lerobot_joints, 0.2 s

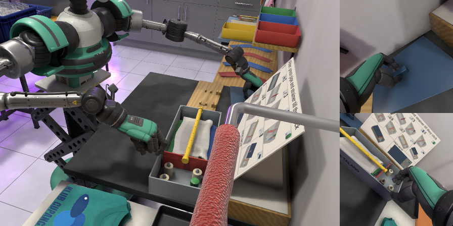R joints 75 85 -69 118 76 -41 15, 521 -291 133, 18 8 -98, 91 37 20, 28, tips 15 25 125, 23 68 125, 6 68 125, -10 40 66, -21 39 60. L joints 83 39 -78 62 53 -59 46, 710 298 46, 0 0 -100, -96 -28 0, 11, tips 16 -34 124, 24 -60 125, 7 -60 125, -10 -43 56, -22 -42 51. Torso joints 225. Base. Camera 800 -797 664, -33 75 -57, 90 43 4
{"right_j1.pos": 74.9, "right_j2.pos": 85.2, "right_j3.pos": -68.8, "right_j4.pos": 117.9, "right_j5.pos": 76.2, "right_j6.pos": -41.5, "right_j7.pos": 15.1, "right_grip.pos": 29, "right_thumb_x.pos": 15.1, "right_thumb_y.pos": 25.3, "right_thumb_z.pos": 124.6, "right_index_x.pos": 23.4, "right_index_y.pos": 68.1, "right_index_z.pos": 125.5, "right_middle_x.pos": 6.4, "right_middle_y.pos": 67.9, "right_middle_z.pos": 125.4, "right_ring_x.pos": -9.7, "right_ring_y.pos": 40.3, "right_ring_z.pos": 65.9, "right_little_x.pos": -21.1, "right_little_y.pos": 38.8, "right_little_z.pos": 59.7, "left_j1.pos": 83.5, "left_j2.pos": 39.0, "left_j3.pos": -77.8, "left_j4.pos": 62.2, "left_j5.pos": 52.8, "left_j6.pos": -58.8, "left_j7.pos": 46.4, "left_grip.pos": 11, "left_thumb_x.pos": 15.8, "left_thumb_y.pos": -34.4, "left_thumb_z.pos": 124.0, "left_index_x.pos": 23.6, "left_index_y.pos": -60.0, "left_index_z.pos": 124.9, "left_middle_x.pos": 6.5, "left_middle_y.pos": -60.0, "left_middle_z.pos": 124.9, "left_ring_x.pos": -9.7, "left_ring_y.pos": -43.0, "left_ring_z.pos": 55.8, "left_little_x.pos": -22.0, "left_little_y.pos": -42.2, "left_little_z.pos": 51.1, "t1.pos": 225.3, "forward.pos": 0.0, "left.pos": 0.0, "turn_left.pos": 0.0}

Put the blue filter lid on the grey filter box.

{"right_j1.pos": 75.0, "right_j2.pos": 85.3, "right_j3.pos": -68.8, "right_j4.pos": 118.0, "right_j5.pos": 76.2, "right_j6.pos": -41.5, "right_j7.pos": 15.1, "right_grip.pos": 29, "right_thumb_x.pos": 14.4, "right_thumb_y.pos": 25.4, "right_thumb_z.pos": 123.9, "right_index_x.pos": 23.4, "right_index_y.pos": 67.9, "right_index_z.pos": 125.4, "right_middle_x.pos": 6.5, "right_middle_y.pos": 68.7, "right_middle_z.pos": 125.6, "right_ring_x.pos": -9.8, "right_ring_y.pos": 40.4, "right_ring_z.pos": 65.5, "right_little_x.pos": -20.9, "right_little_y.pos": 39.4, "right_little_z.pos": 59.6, "left_j1.pos": 84.9, "left_j2.pos": 39.5, "left_j3.pos": -78.5, "left_j4.pos": 62.9, "left_j5.pos": 53.9, "left_j6.pos": -59.6, "left_j7.pos": 46.2, "left_grip.pos": 0, "left_thumb_x.pos": 17.8, "left_thumb_y.pos": -57.3, "left_thumb_z.pos": 115.1, "left_index_x.pos": 21.7, "left_index_y.pos": -48.9, "left_index_z.pos": 120.8, "left_middle_x.pos": 5.7, "left_middle_y.pos": -49.0, "left_middle_z.pos": 119.8, "left_ring_x.pos": -9.8, "left_ring_y.pos": -43.2, "left_ring_z.pos": 55.7, "left_little_x.pos": -21.7, "left_little_y.pos": -42.2, "left_little_z.pos": 51.1, "t1.pos": 225.1, "forward.pos": -0.1, "left.pos": 0.0, "turn_left.pos": 0.0}
